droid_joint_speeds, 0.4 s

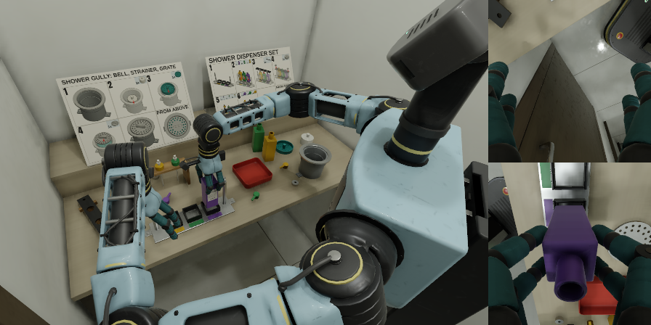R joints 79 20 -90 81 80 -84 92, 502 -47 134, 0 0 -100, 87 -50 0, 38, tips 19 -27 130, 19 27 131, -19 27 131, -19 -27 131. L joints 64 45 -58 99 73 -105 77, 492 216 214, 0 0 -100, -87 -49 0, 112, tips 19 66 131, 19 -66 131, -19 -66 131, -19 66 131. Torso joints 805. Base. Camera 124 437 778, 35 -66 -66, -86 -51 6

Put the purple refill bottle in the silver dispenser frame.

[-0.02, 0.01, -0.02, 0.02, -0.04, 0.02, 0.04, 0.79, 0.000, 0.000, 0.000, 0.000, 0.000, 0.000, 0.000, 0.000, 0.000, 0.000, 0.000, 0.000, 0.00, 0.00, 0.00, 0.00, 0.00, 0.00, 0.00, 0.00, 0.000, 0.000, 0.000, 0.000, 0.000, 0.000, 0.000, 0.000, 0.000, 0.000, 0.000, 0.000, 0.000, 0.000, 0.000, 0.000]
